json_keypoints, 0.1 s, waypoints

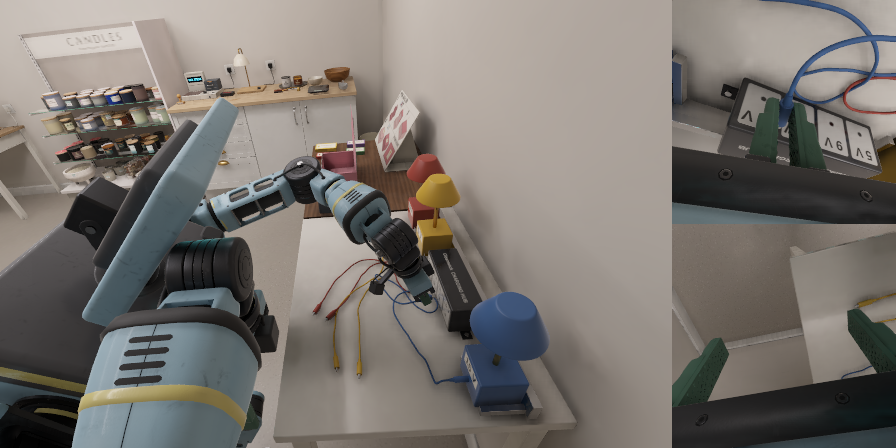R 342 -128 1053, 0 0 -100, 0 100 0, 110. L 654 139 888, 36 8 -93, -22 98 0, 11. Base. Camera 493 -378 1484, -4 82 -57, 100 -1 -9
{"right": {"points": [342.2, -128.4, 1173.2, 342.2, -193.4, 1053.2, 342.2, -63.4, 1053.2]}, "left": {"points": [610.4, 128.7, 999.3, 650.7, 153.8, 888.1, 657.5, 123.6, 888.0]}, "base": [0.0, 0.0, 0.000]}

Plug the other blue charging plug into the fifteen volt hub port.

{"left": {"points": [609.8, 128.9, 997.1, 651.9, 148.5, 886.0, 656.3, 129.0, 886.1]}, "base": [-0.3, 0.0, 0.000]}
